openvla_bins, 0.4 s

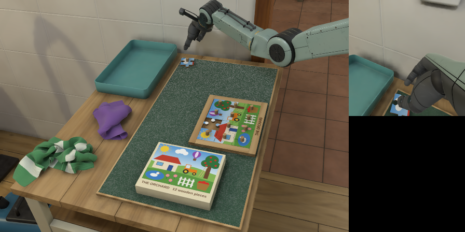R 57 -311 1576, -38 65 66, 23 -62 75, 17, tips 19 31 149, 20 81 151, 8 53 90, -13 48 79. Camera 1674, -6 -78 -62

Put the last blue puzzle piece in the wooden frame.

130 151 146 128 128 128 37 128 128 128 128 128 128 128 128 128 128 128 128
